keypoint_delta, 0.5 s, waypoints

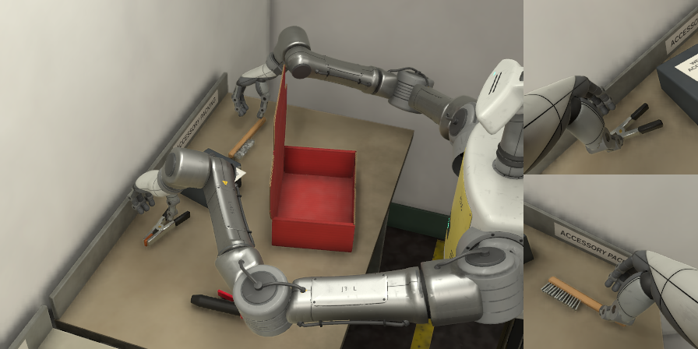R -23 1109 1642, -3 98 -20, -92 5 39, 35, tips 14 25 134, 25 77 136, 6 77 135, -11 78 131. L -229 1110 1240, 0 100 9, 83 5 -56, 49, tips 13 -18 134, 25 -83 135, 6 -84 135, -11 -85 131. Base. Camera 1979, 0 63 78, 100 -1 0

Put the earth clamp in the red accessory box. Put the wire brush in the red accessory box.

R507550497494499500502498496t500500500i500499500m500501500r500499500 L503549499499500499501500502t500500500i499500500m500500500r500500500 B500500500
